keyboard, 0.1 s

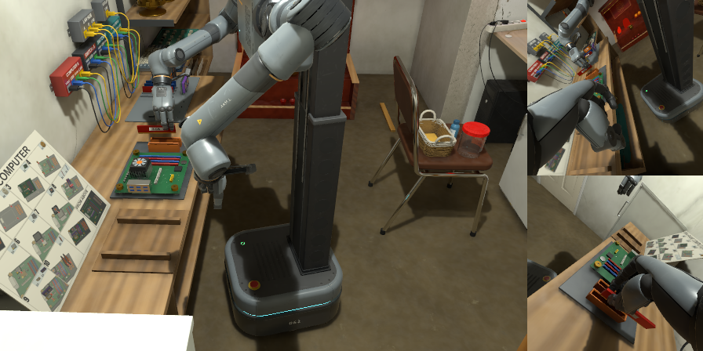R -331 781 1343, 0 100 -5, 5 -5 -100, 1, tips 16 38 123, 24 56 125, 6 55 124, -13 42 57. L -122 715 862, 0 100 0, 22 0 -98, 16, tips 17 -24 108, 26 -69 109, 6 -44 75, -13 -40 66. Base. Camera 872, 0 60 80, 100 0 0

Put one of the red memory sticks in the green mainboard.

R> d6 s23 x1
